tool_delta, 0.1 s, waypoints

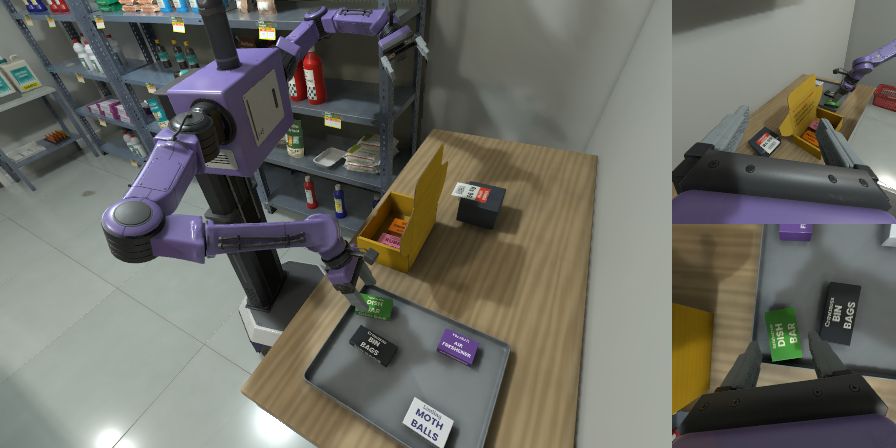R 4 670 473, 41 90 -13, -29 0 -96, 66. L 173 325 986, 23 29 -93, -93 35 -12, 94. Base. Camera 739, -7 68 73, 99 10 0

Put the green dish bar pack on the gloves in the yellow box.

R500499522500499500500 L500500500
